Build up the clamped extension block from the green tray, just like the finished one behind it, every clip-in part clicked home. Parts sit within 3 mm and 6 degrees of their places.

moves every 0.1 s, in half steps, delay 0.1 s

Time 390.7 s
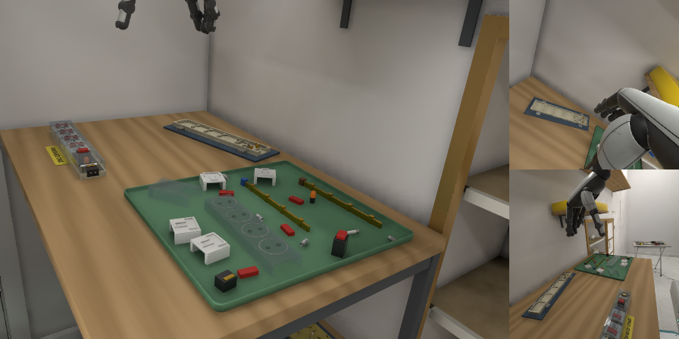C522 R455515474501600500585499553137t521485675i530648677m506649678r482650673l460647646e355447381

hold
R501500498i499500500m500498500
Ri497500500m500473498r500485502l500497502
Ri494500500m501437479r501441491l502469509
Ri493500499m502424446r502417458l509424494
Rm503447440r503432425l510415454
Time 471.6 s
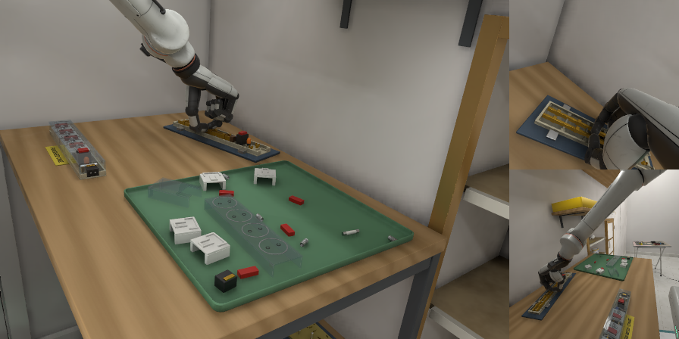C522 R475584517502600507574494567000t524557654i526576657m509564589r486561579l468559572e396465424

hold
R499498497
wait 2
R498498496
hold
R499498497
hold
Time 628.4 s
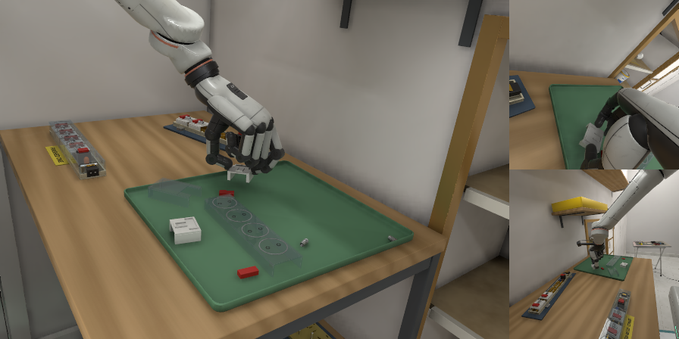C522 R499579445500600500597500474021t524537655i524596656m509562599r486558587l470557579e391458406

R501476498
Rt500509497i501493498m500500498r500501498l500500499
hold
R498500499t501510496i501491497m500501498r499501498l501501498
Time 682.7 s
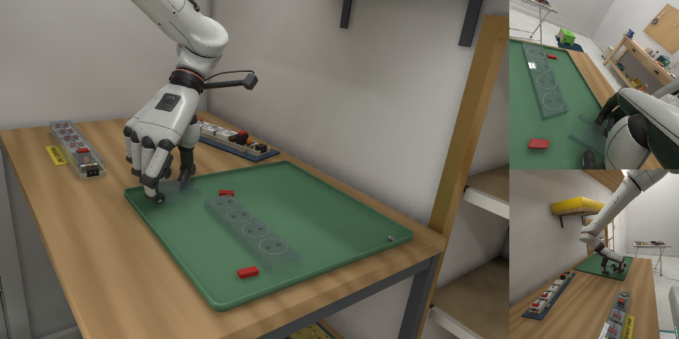C522 R468587428500600500461500408031t522530660i522603661m509562606r486557594l470555585e404465415

Rt499501502i500498501m500500499l500500499
Rt499507502i500491500m500500496r500500496l500500497
Rt501515499i502486497m500499495l501500496
R499496497t501517497i502485496m500500495r500500496l501501496
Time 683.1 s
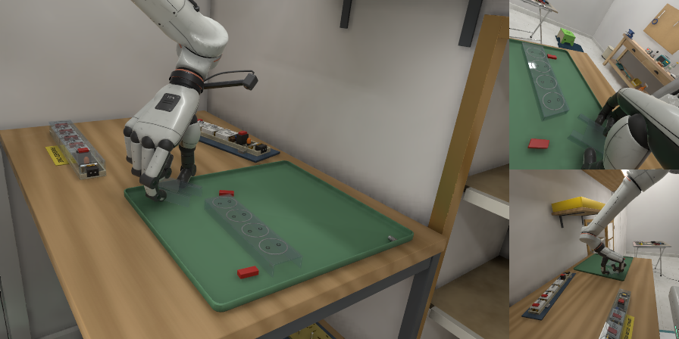C522 R468587428500600500461500408027t522532659i523600659m509562603r486557591l470555583e404465415

R498492499t502517494i503485494m500500495r500500496l501501496
R498488499t502516494m500500496r500501496l501501496
R500482500m500500496r500501496l501501497
R501476498i502485494m500500496r500501496l500501497
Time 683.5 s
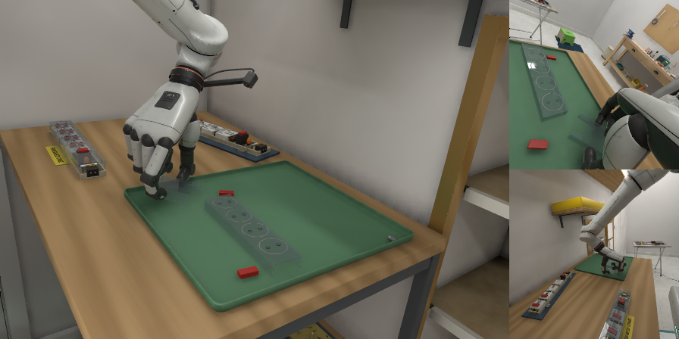C522 R468585428500600500461500408026t523534658i524600659m509561597r486557587l470557578e403465415

R499470497m500500496r500501496l500501497
R498468499m500500496r500501496l500501497
R498468499
R498476499m500501497r499502498l500501498
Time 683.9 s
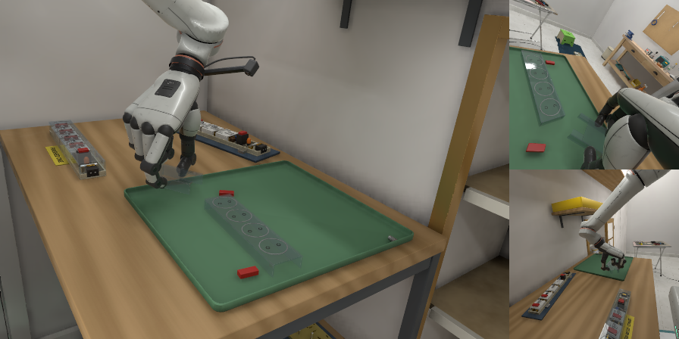C522 R468579428500600500461500408026t523534658i523600658m509562592r486559581l470558574e400463413

hold
Rm500502498r499502499l500501499
hold
R500498500498500499500
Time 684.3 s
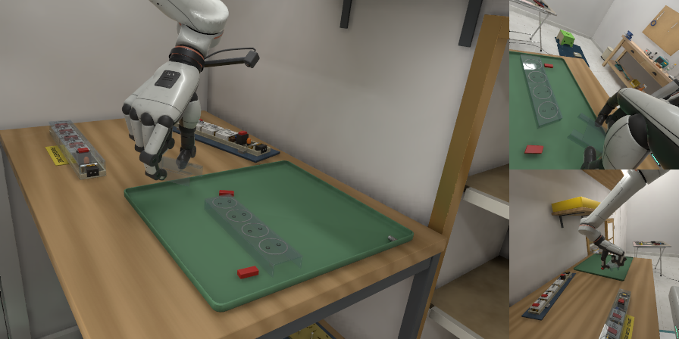C522 R468577428500600500461500408027t523534658i523600658m509563589r485560580l469559573e400463413

hold
hold
R502500504500494500500
R506498510500484500500
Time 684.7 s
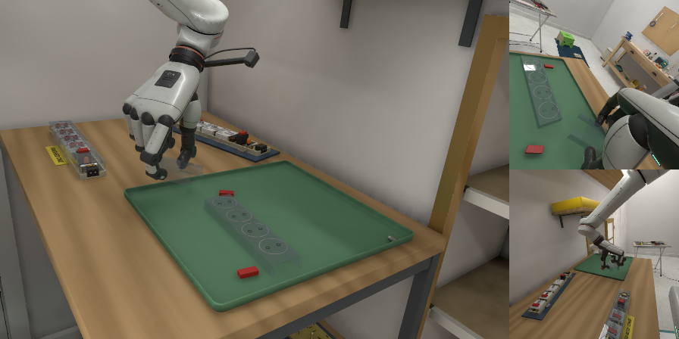C522 R468576428501600499461500408027t523534658i523600658m509564589r485561580l469560572e400463413

R514496524500468500500
R522496538500452500500
R526496550500438500500
R531496558500428500500
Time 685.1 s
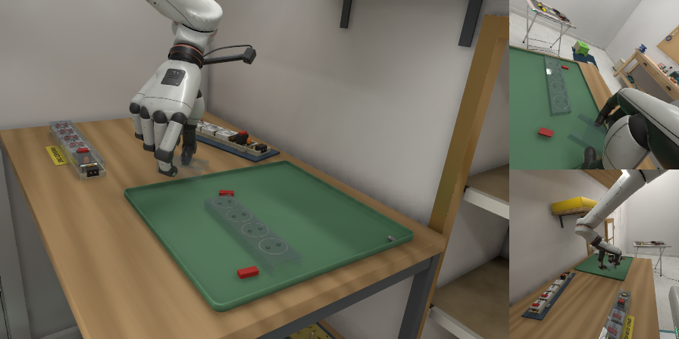C522 R472576435500600499489499401027t523534658i523600658m509564589r485561580l469560572e398463416

R534494561503424499500
R535494562503422499500
R535494562501422498500
R535494562502422497500
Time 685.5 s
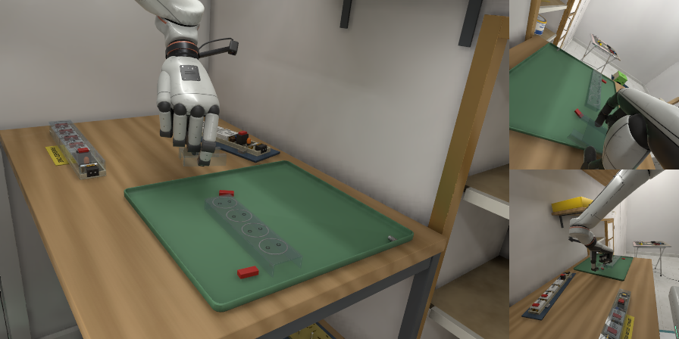C522 R478576447499600499538499408027t523534658i523600658m509564589r485561580l469560572e394462417

R535494562504422498500
R534492561504424498500
R534492561504424498500
R535494560504424498500
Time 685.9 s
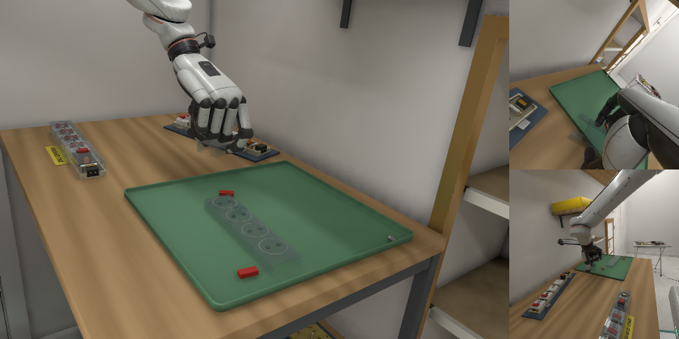C522 R487575462500600498587499450027t523534658i523600658m509564589r485561580l469560572e391460414

R536492561504422498500
R535492560504424498500
R531492550505436499500
R524492542505448499500
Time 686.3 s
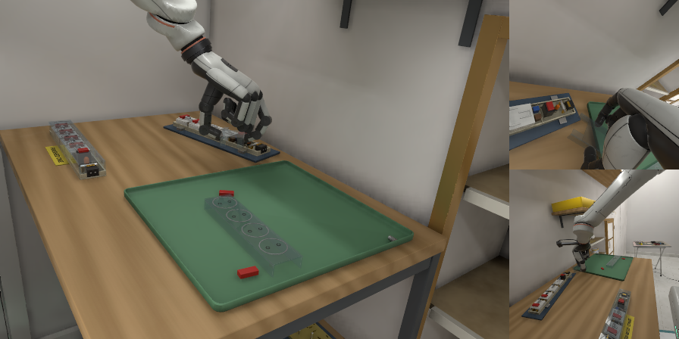C522 R494574474500600497600499499027t523534658i523600658m509564589r485561580l469560572e392460413

R523494536505452499500
R520494533505456499500
R520494525505464499500
R516494523505468499500
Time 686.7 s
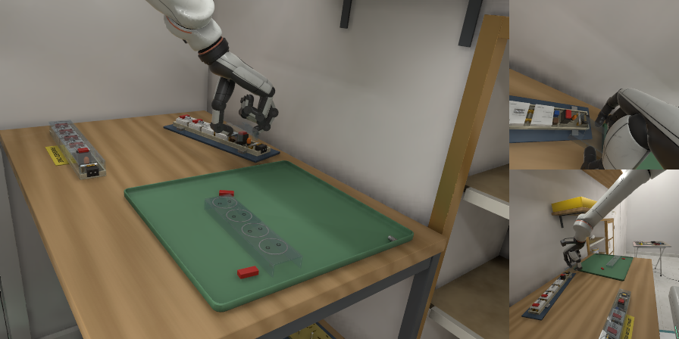C522 R499574483501600498593500536027t523534658i523600658m509564589r485561580l469560572e396461414

R516496523505468499500
R515498525503468499500
R518500524503466499500
R517500526504466500500
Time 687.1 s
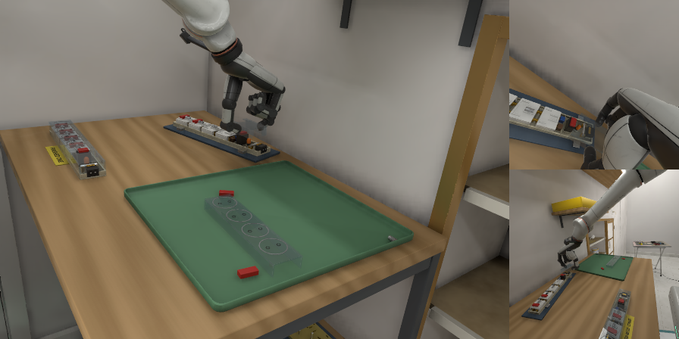C522 R503573490502600499580499561027t523534658i523600658m509564589r485561580l469560572e403465416

R515502522504472500500
R510504515504480500500
R503504506504490500500
R502500501
